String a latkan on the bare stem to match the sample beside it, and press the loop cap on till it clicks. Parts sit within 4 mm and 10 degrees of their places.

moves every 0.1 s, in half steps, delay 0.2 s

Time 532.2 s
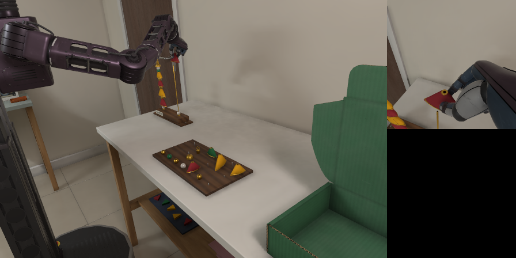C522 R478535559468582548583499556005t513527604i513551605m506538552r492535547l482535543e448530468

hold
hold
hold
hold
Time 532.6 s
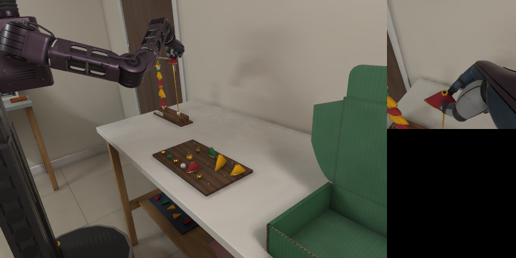C522 R475537559470582550584497555005t512527604i513551605m506538552r492536547l482535543e447533467

hold
R498500501
R498504501
R498508501t502512497
R498520501
R498534501
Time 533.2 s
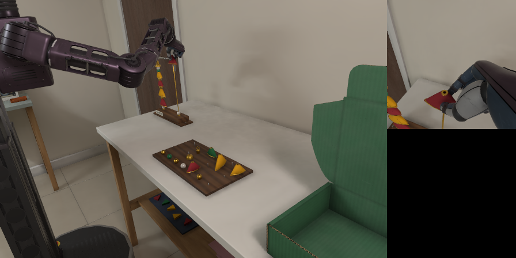C522 R475538559470581550584498555005t512528604i513551605m506538552r492536547l482535543e447533467

R496556499
R496576499
R498590501
R497596503
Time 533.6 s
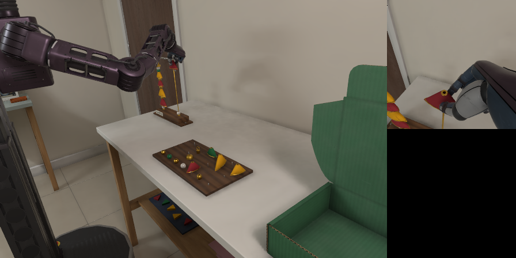C522 R475545559470581549584498555005t513527604i513551605m506538552r492536547l482535543e446537466

R496600501
R496600501
R498600500
R498600501
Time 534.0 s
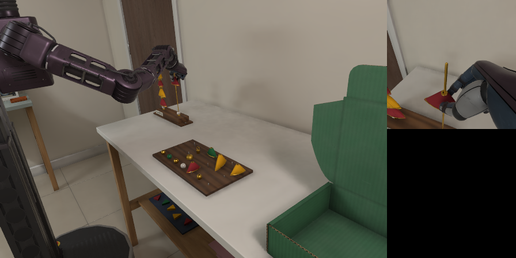C522 R475564559470581549584498555005t513527604i513551605m506538552r492536547l482535543e441545465

R496592501e481526503
R496584501
R498564500
R498544501
